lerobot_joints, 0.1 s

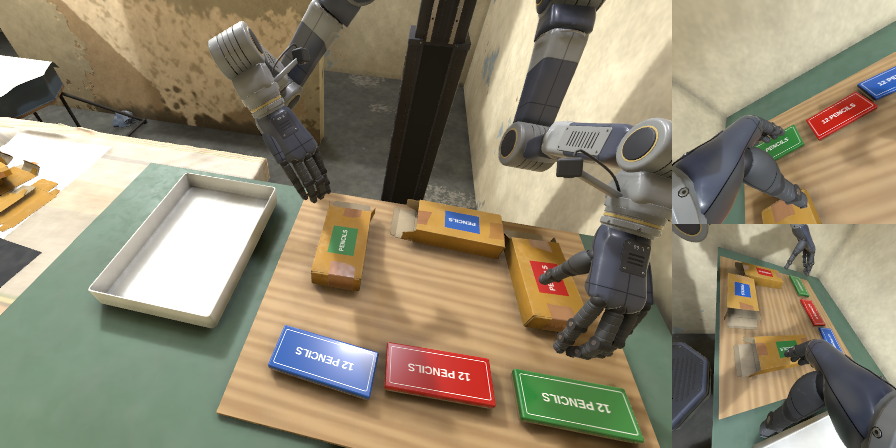R joints 59 40 -49 101 67 -104 -32, 423 -239 132, -18 5 -98, 61 79 -7, 96, tips 15 -12 123, 21 106 124, 4 106 125, -13 107 122, -28 104 102. L joints -2 41 9 79 6 -83 -1, 628 187 124, 0 -18 -98, -100 -2 1, 94, tips 15 7 124, 21 -101 126, 4 -103 125, -12 -103 122, -28 -100 104. Torso joints 580. Base. Camera 919 -87 547, -67 -12 -74, -20 98 3
{"right_j1.pos": 59.3, "right_j2.pos": 40.1, "right_j3.pos": -49.0, "right_j4.pos": 100.6, "right_j5.pos": 66.8, "right_j6.pos": -104.0, "right_j7.pos": -31.8, "right_grip.pos": 100, "right_thumb_x.pos": 14.9, "right_thumb_y.pos": -12.0, "right_thumb_z.pos": 123.1, "right_index_x.pos": 21.1, "right_index_y.pos": 105.6, "right_index_z.pos": 124.2, "right_middle_x.pos": 4.0, "right_middle_y.pos": 106.3, "right_middle_z.pos": 125.3, "right_ring_x.pos": -12.5, "right_ring_y.pos": 106.7, "right_ring_z.pos": 121.6, "right_little_x.pos": -28.2, "right_little_y.pos": 104.4, "right_little_z.pos": 102.2, "left_j1.pos": -2.3, "left_j2.pos": 41.4, "left_j3.pos": 9.4, "left_j4.pos": 78.7, "left_j5.pos": 5.6, "left_j6.pos": -83.4, "left_j7.pos": -0.9, "left_grip.pos": 98, "left_thumb_x.pos": 15.2, "left_thumb_y.pos": 7.4, "left_thumb_z.pos": 124.5, "left_index_x.pos": 21.0, "left_index_y.pos": -100.9, "left_index_z.pos": 125.8, "left_middle_x.pos": 4.1, "left_middle_y.pos": -102.6, "left_middle_z.pos": 125.2, "left_ring_x.pos": -12.4, "left_ring_y.pos": -102.7, "left_ring_z.pos": 121.6, "left_little_x.pos": -28.0, "left_little_y.pos": -100.5, "left_little_z.pos": 104.4, "t1.pos": 579.5, "forward.pos": 0.0, "left.pos": 0.0, "turn_left.pos": 0.0}

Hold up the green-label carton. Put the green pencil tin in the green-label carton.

{"right_j1.pos": 52.2, "right_j2.pos": 44.4, "right_j3.pos": -48.8, "right_j4.pos": 92.7, "right_j5.pos": 70.8, "right_j6.pos": -103.0, "right_j7.pos": -36.6, "right_grip.pos": 100, "right_thumb_x.pos": 14.9, "right_thumb_y.pos": -12.0, "right_thumb_z.pos": 123.1, "right_index_x.pos": 21.1, "right_index_y.pos": 105.6, "right_index_z.pos": 124.3, "right_middle_x.pos": 3.9, "right_middle_y.pos": 106.3, "right_middle_z.pos": 125.3, "right_ring_x.pos": -12.6, "right_ring_y.pos": 106.7, "right_ring_z.pos": 121.6, "right_little_x.pos": -28.2, "right_little_y.pos": 104.3, "right_little_z.pos": 102.2, "left_j1.pos": 2.3, "left_j2.pos": 47.5, "left_j3.pos": 10.8, "left_j4.pos": 67.7, "left_j5.pos": 8.0, "left_j6.pos": -79.3, "left_j7.pos": -5.5, "left_grip.pos": 98, "left_thumb_x.pos": 15.2, "left_thumb_y.pos": 7.8, "left_thumb_z.pos": 124.7, "left_index_x.pos": 21.0, "left_index_y.pos": -100.9, "left_index_z.pos": 124.8, "left_middle_x.pos": 4.1, "left_middle_y.pos": -101.0, "left_middle_z.pos": 125.2, "left_ring_x.pos": -12.4, "left_ring_y.pos": -101.5, "left_ring_z.pos": 121.6, "left_little_x.pos": -28.2, "left_little_y.pos": -101.6, "left_little_z.pos": 104.2, "t1.pos": 579.5, "forward.pos": 0.0, "left.pos": 0.0, "turn_left.pos": 0.0}
